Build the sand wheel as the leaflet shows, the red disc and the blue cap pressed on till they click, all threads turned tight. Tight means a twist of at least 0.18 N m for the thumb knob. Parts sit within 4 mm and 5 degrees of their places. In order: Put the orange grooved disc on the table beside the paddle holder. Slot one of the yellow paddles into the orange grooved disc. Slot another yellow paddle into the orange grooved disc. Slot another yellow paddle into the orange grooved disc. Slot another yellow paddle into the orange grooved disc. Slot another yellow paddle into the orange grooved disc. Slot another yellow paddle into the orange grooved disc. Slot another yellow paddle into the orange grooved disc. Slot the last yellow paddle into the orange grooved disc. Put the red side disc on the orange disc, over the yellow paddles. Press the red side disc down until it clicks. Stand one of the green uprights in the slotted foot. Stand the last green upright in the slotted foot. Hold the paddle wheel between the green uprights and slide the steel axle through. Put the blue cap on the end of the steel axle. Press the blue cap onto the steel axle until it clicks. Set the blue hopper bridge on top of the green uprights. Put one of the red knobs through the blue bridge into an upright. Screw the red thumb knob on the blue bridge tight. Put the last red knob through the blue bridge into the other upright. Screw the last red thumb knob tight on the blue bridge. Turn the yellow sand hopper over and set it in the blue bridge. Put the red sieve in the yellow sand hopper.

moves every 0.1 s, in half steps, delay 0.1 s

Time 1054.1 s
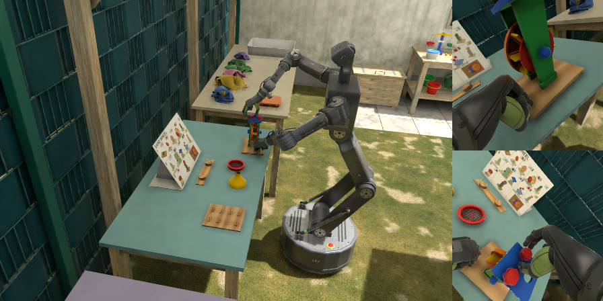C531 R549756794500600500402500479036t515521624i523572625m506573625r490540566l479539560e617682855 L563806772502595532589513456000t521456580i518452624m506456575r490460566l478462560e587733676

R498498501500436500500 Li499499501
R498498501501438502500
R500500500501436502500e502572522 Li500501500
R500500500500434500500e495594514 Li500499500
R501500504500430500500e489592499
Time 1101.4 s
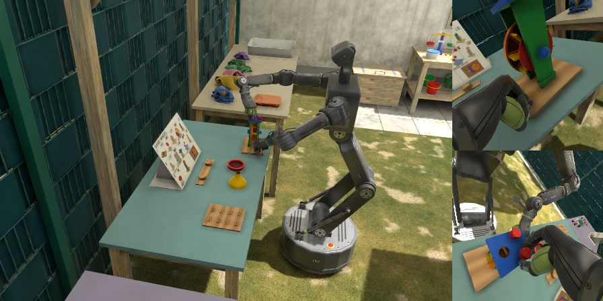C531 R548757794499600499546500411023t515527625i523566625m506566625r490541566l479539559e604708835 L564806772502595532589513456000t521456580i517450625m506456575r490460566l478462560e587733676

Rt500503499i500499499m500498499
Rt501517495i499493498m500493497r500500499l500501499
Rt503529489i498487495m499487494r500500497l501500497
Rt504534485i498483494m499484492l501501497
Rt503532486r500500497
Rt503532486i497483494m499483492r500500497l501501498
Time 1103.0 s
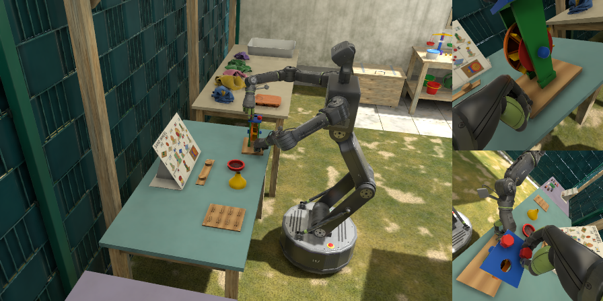C531 R548757794500600500485500401017t514531624i524563625m505564625r490542556l478541551e613709854 L564806772502595532589513456000t521456580i517450625m506456575r490460566l478462560e587733676

R502496499498566501500
R500496500498566501500
R499498498500568500500e515456517
R499498498500568500500
R499498498500568500500
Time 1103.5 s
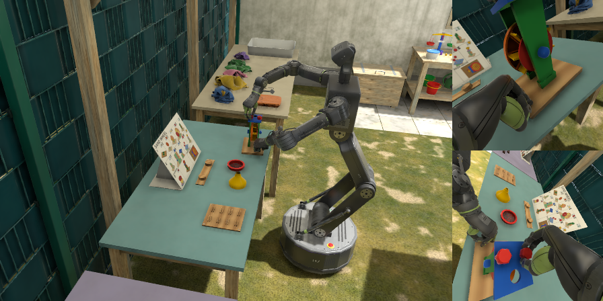C531 R549757794499600500430500428017t514531624i524562625m505564625r490542556l478542551e619700863 L564806772502595532589513456000t521456580i517450625m506456575r490460566l478462560e587733676

R500498500498566501500t506532486r499501499
R500496500498564501500 Li498487502
R500498500500564500500
R499498498500566500500e477488469
R499498498500570500500
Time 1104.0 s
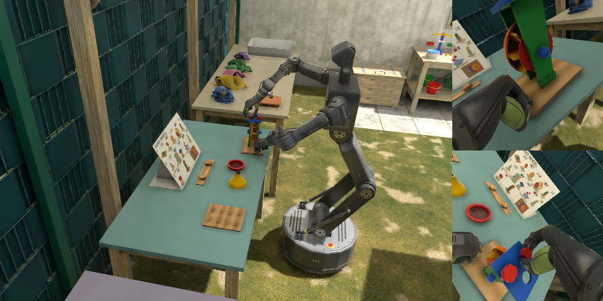C531 R549758794500600500402499481017t514531624i524562625m505564625r490543556l478542551e618694861 L564806772502595532589513456000t521456580i517450625m506456575r490460566l478462560e587733676

R499498498500574500500
R499498498500578500500e468494449
R500498500500580500500t507532486
R500498500500578500500
R500498500500572500500e472504441
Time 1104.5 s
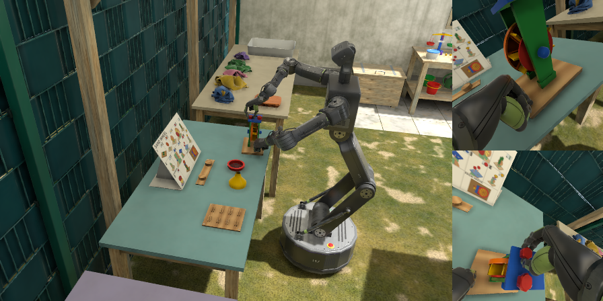C531 R549758794499600500413500549016t512531624i525562625m505564625r490543556l478542551e610692848 L564806772502595532589513456000t521456580i517450625m506456575r490460566l478462560e587733676

R500496500500556500500t510532486i496483494
R500496500500538500500
R500496500500520500500
R501498502500508500500
hold
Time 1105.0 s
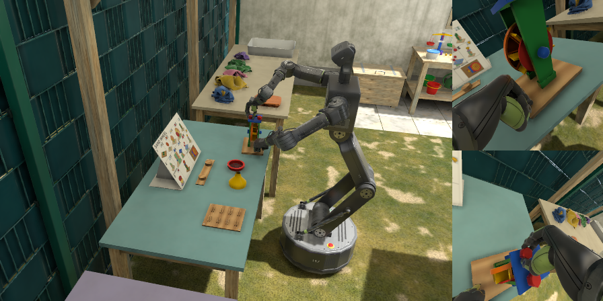C531 R548758794499600500437500578016t512531624i524562625m505563625r490543556l478542551e605694838 L564806772502595532589513456000t521456580i517450625m506456575r490460566l478462560e587733676

Li497487502
Rt511532486i496483493
hold
R500496500
hold
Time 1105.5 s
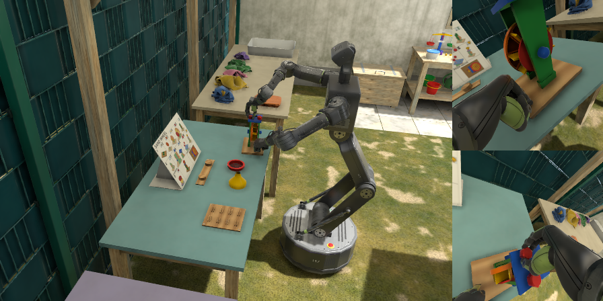C531 R548758794499600499437500578017t512531624i523563625m505563625r490543556l478542551e605694838 L564806772502595532589513456000t521456580i517450625m506456575r490460566l478462560e587733676

R502496501t512532485i497482493m501483492
hold
hold
hold
R500496500
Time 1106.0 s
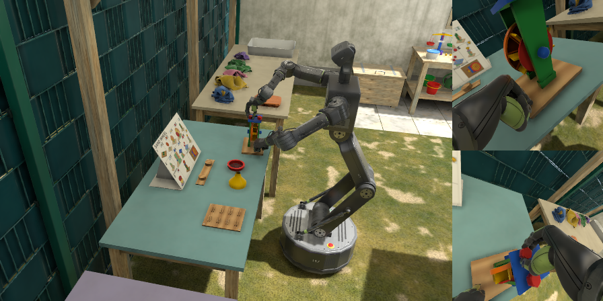C531 R549758794499600499437500578017t514531624i524563625m506563625r490543556l478542551e605694838 L564806772502595532589513456000t521456580i517450625m506456575r490460566l478462560e587733676

hold
hold
hold
hold
hold
hold
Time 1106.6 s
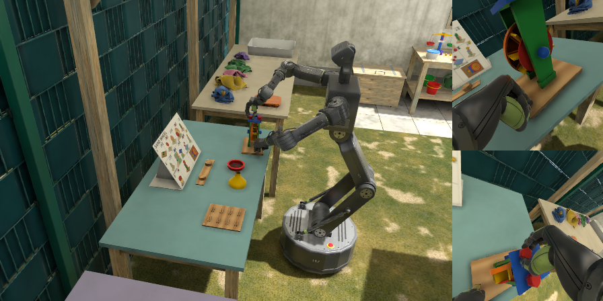C531 R549758794499600500437500578017t514531624i524562625m506563625r490543556l478542551e605694838 L564806772502595532589513456000t521456580i517450625m506456575r490460566l478462560e587733676

hold
Rt512533485
hold
hold
R500496500500524500500
R500496500499546498500
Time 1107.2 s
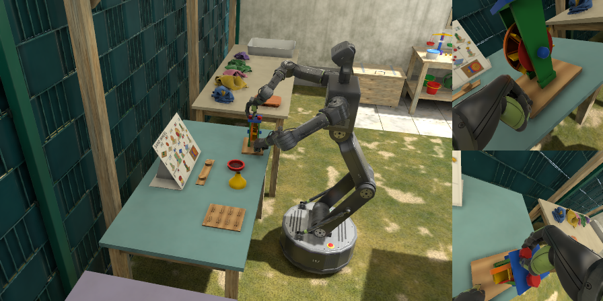C531 R549758794499600500437500578017t515531624i524563625m506563625r490543556l478542551e605694838 L564806772502595532589513456000t521456580i517450625m506456575r490460566l478462560e587733676

R500496500499554498500e486506454
R500496500500550500500
R502496499500532500500
hold
hold
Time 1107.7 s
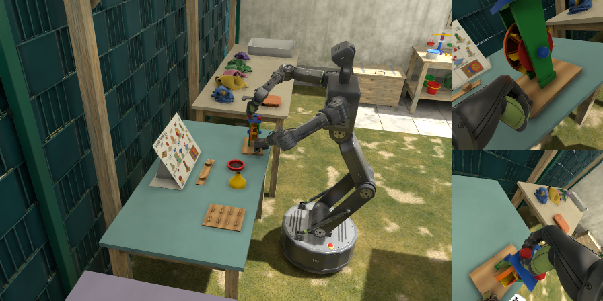C531 R548758794499600500472500596017t514531624i524562625m506563625r490543556l478542551e602696829 L564806772502595532589513456000t521456580i517450625m506456575r490460566l478462560e587733676

hold
hold
Ri496481492
hold
hold
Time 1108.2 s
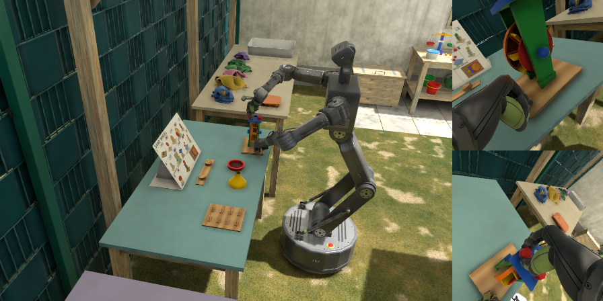C531 R549758794499600500472500596017t514531624i524562625m506563625r490543556l478542551e602696829 L564806772502595532589513456000t521456580i517450625m506456575r490460566l478462560e587733676

hold
hold
hold
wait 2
R501494502500508500500
R501494502500516500500
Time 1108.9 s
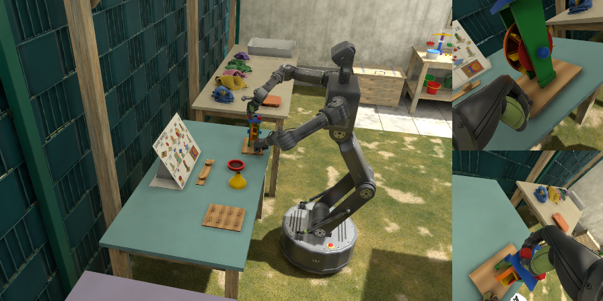C531 R549758794499600500472500596017t514531624i524562625m506563625r490543556l478542551e602696829 L564806772502595532589513456000t521456580i517450625m506456575r490460566l478462560e587733676

R500496500499524498500t513533485
R500496500499530498500
R502496499500534500500e497500474 Li498487502
R501496502500534500500
R501496502500526500500
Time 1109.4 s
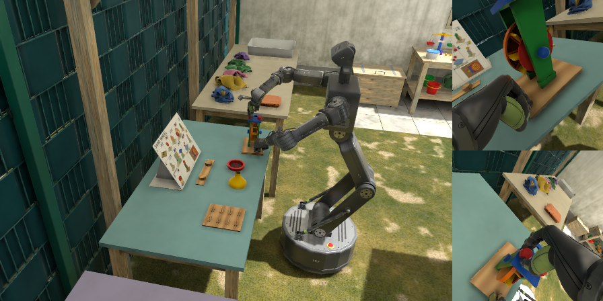C531 R548758794499600500493500600017t514531624i524562625m507563625r490543556l478542551e601697824 L564806772502595532589513456000t521456580i517450625m506456575r490460566l478462560e587733676

R502496501498518501500
R502496501498510501500t515533484
hold
R500496500
hold
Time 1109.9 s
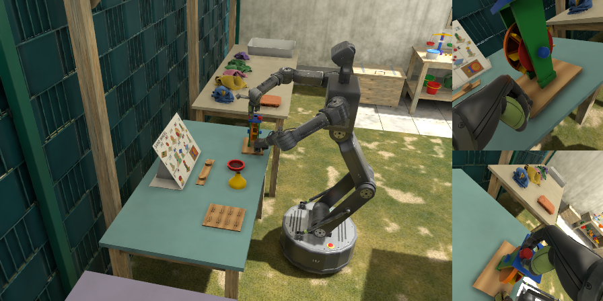C531 R548757794499600500506500600017t513531624i524562625m507563625r490543556l478542551e601698821 L564806772502595532589513456000t521456580i517450625m506456575r490460566l478462560e587733676

hold
R500496500500502500500t513526490i497486495m499487495 L503518495
R498496501500500500500t505509498i499495499m500495499 L503512495
Rt500499500i500501500m500501500 L502498493i497488502
Rt500497500i500503500m501503500 L499484490
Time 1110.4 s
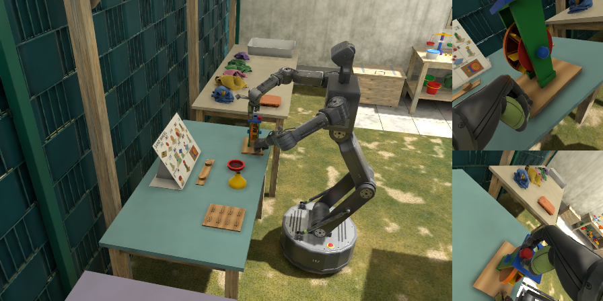C531 R548757794499600500505500600018t513530624i524562625m506564625r490543556l478542551e601698820 L564806772503595531589512456000t521456580i517448626m506456575r490460566l478462560e587733676

Rt500496500i500505500m501505500 L489464476502500501500i498491501
Rt501492500i499509500m500509500r500498504l500499504 L484448463509500504500i501505499
Rt501493500m500508500r500499503l500499503 L469444463522500506500i501509498e522476442
R504496499t501496500i500504500r500498507l501498506 L453446471536500509500
R502484501m500499500r500499504l500500503 L437448488547500512500i501505499
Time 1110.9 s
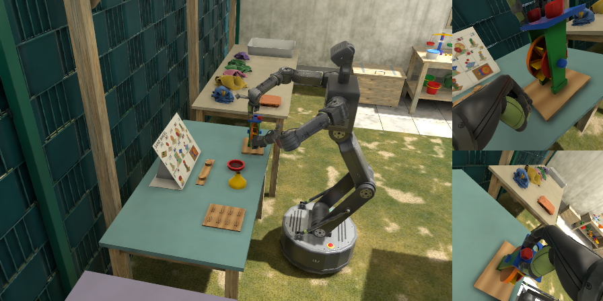C531 R548757793499600500506500600036t514521624i523572625m507574625r490541559l478541554e601698821 L558795765499591542589520458000t521456580i517449626m506456575r490460566l478462560e590727666

R503470503t501501500l500501503 L428452503552500515500
R503460503r500500502l500500502 L436460507547500514500
R503454503 L448466506542500511500
R504456501r500500502 L459466509540502512500
R504472501r500500502l501500501 L482470511539502514500
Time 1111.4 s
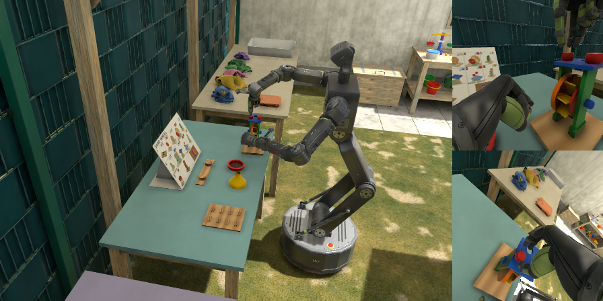C531 R548748794499600500506500600035t515522624i524572625m507572625r490540564l478540558e601694821 L541783766491565576584545471000t521456580i518454624m506456575r490460566l478462560e603743660

Rl501500501 L504474514539500514500
L529476517540500516500
Rr500500501l500499501 L561476525542502518500
L573478526538502517500
L561482521529500515500
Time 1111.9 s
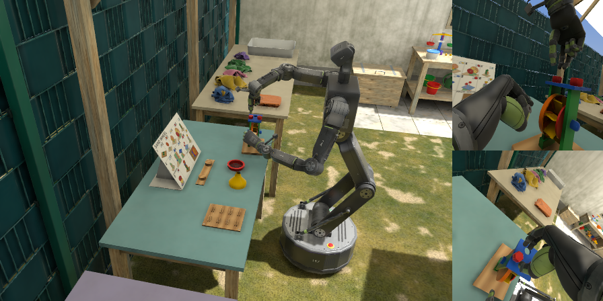C531 R548746794499600500506500600035t515522624i524572625m507572625r490540566l478539559e601692821 L548776771487532594576564489000t521456580i518454624m506456575r490460566l478462560e627771674

L539488514517500510500
L517494508
hold
hold
hold
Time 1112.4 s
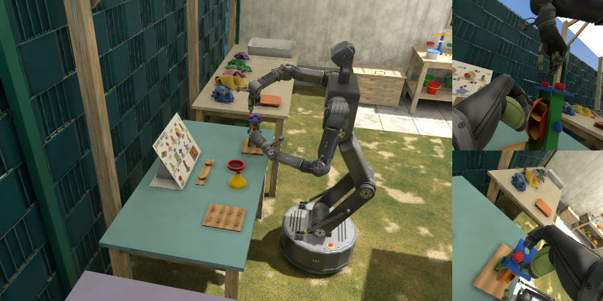C531 R548746793499600500506500600035t515522624i524572625m507572625r490540566l478539560e601692821 L554774773485522597572569496000t521456580i518454624m506456575r490460566l478462560e639777682

hold
hold
R505498503 L505496503
hold
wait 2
L502502506
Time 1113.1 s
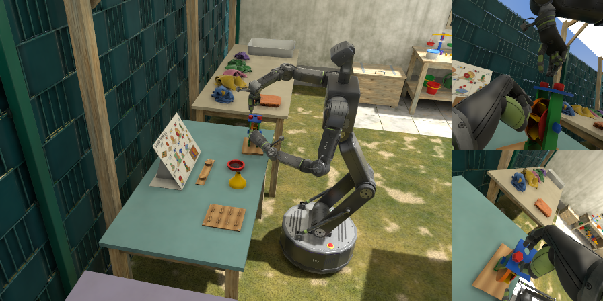C531 R548746794499600500506500600035t515522624i524572625m507572625r490540566l478539560e601692821 L555773773486521597572569495000t521456580i518454624m506456575r490460566l478462560e639777682

L503506512
L505508519
L504510524
L504512524
L506512521
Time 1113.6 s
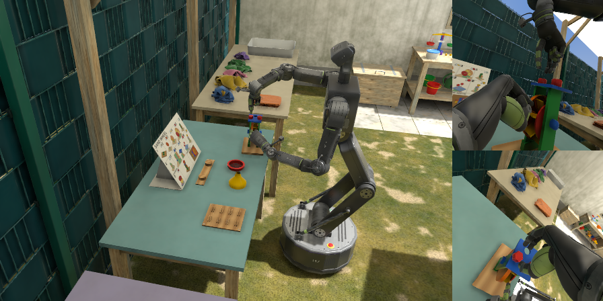C531 R548746794499600500506500600035t515522624i524572625m507572625r490540566l478539560e601692821 L555776778486521597572569496000t521456580i518454624m506456575r490460566l478462560e639778686

L504514515e505506526
L502512508
L502512501
L503510497
L501508496
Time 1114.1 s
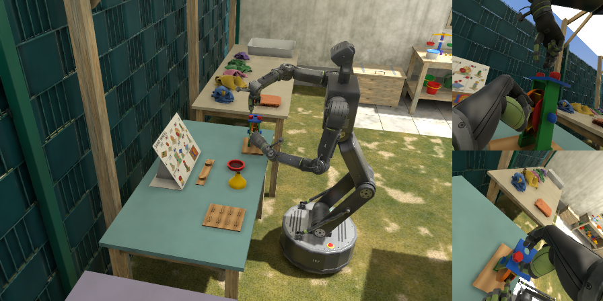C531 R548746794499600500506500600035t515522624i524572625m507572625r490540566l478539560e601692821 L555780780486521597572569495000t521456580i518454624m506456575r490460566l478462560e640780691

L501508496
L501506498
L502506499
L502506499
L501506498
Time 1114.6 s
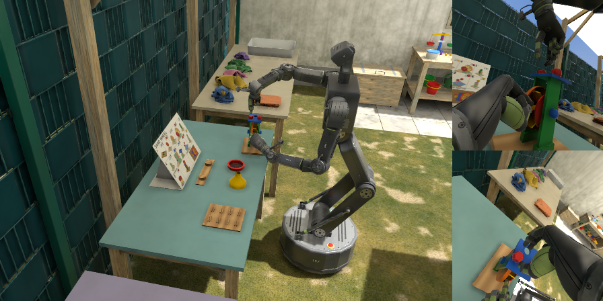C531 R548746794499600500506500600035t515522624i524572625m507572625r490540566l478539560e601692821 L555782779486521597572569495000t521456580i518454624m506456575r490460566l478462560e640780691

L501506498
L502504499
L502502501
L502500501
L502498499
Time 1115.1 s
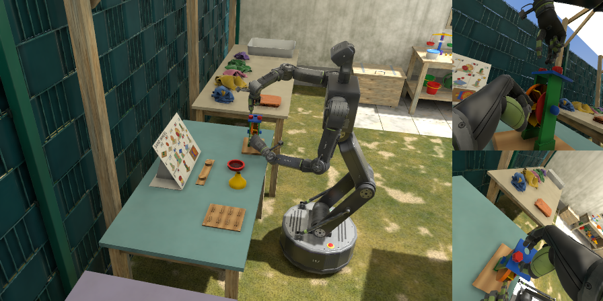C531 R548746794499600500506500600035t515522624i524572625m507572625r490540566l478539560e601692821 L555784779486521597572569495000t521456580i518454624m506456575r490460566l478462560e640780692

L502494499
L502490493
L501488487
L500486477
L498488469
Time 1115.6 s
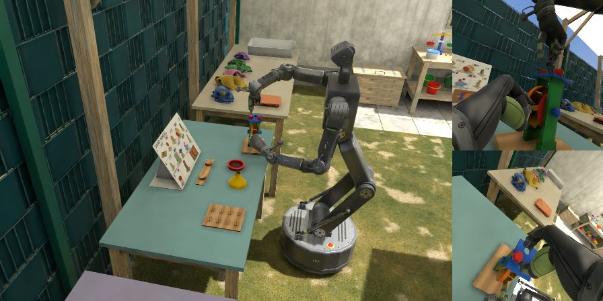C531 R548746794499600500506500600035t515522624i524572625m507572625r490540566l478539560e601692821 L555782776486522597572569495000t521456580i518454624m506456575r490460566l478462560e640780690

L499490473
L499492482
hold
hold
L502498501
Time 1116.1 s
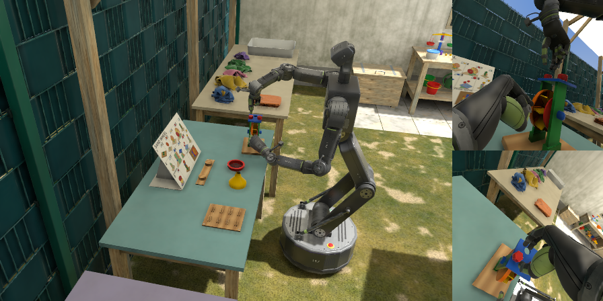C531 R548746794499600500506500600035t515522624i524572625m507572625r490540566l478539560e601692821 L554781771486521597572569495000t521456580i518454624m506456575r490460566l478462560e640778685

hold
hold
hold
L502498499
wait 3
Lt500499502i499495501
Lt499501515i499481504m500499511
Lt497517537i500464505m499490532
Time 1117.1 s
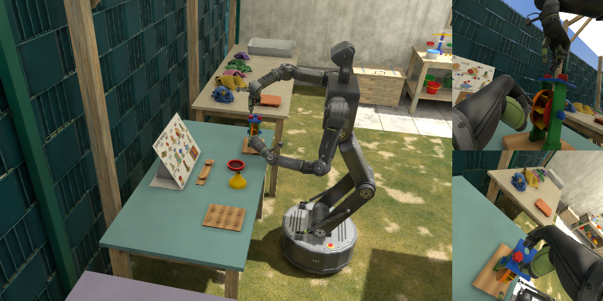C531 R548746794499600500506500600035t515522624i524572625m507572625r490540566l478539560e601692821 L554781771486521597572569495000t521456581i517452624m506456575r490460566l478462560e640778685

Lt495546541i504451501m499461547
Lt495551527i505461498m501441537l501499499
Li506473495m501453518
Lt499519497m501472502
Lt500507498m500489499
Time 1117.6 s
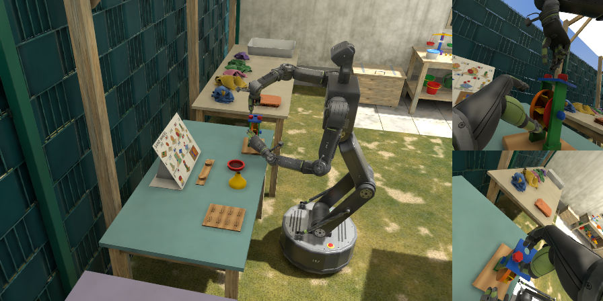C531 R548746794499600500506500600035t515522624i524572625m507572625r490540566l478539560e601692821 L554781771486521597572569495091t515507625i522400626m506401626r490460566l479461559e640778685

Lm500495500
hold
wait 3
L496498485492502502500t500484502i500510501m500510500
L490500461482504501500t500483502i500511501m500512500
L480500433469508500500t500485501i500510500m500511500
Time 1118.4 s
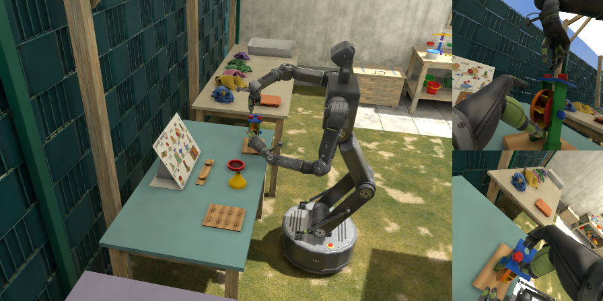C531 R548746794499600500506500600035t515522624i524572625m507572625r490540566l478539560e601692821 L554781770486524596572569494096t515509624i523398626m506396626r490460566l479461559e640778683

L470500411457510501500t500490500i500508499m500511500
L464500398449512503500t500490499i500509499m500512499
L465502393445514502500t500495500i500510500m500512500e435392397
L465502391445512502500t500496500i500505500m500505500e442388416
L465502391445512502500t500501500i501500500e450392437
